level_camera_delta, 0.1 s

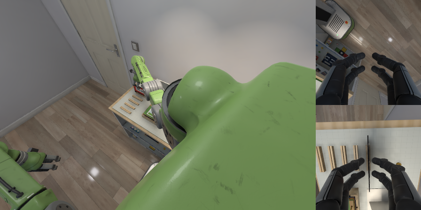R -166 670 690, -12 99 9, 55 -2 84, 16, tips 19 -16 146, 18 16 146, -18 16 146, -18 -16 146. L -530 602 61, 0 100 0, -99 0 -12, 15, tips 19 16 146, 18 -15 146, -18 -16 147, -18 16 147. Base. Head -54 54. Camera 810, 0 81 58, 100 0 0

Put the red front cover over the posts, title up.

R502515501500500500501t500500500i500500500m500500500r500500500 L500500500t500500500i500500500m500500500r500500500 B500500500
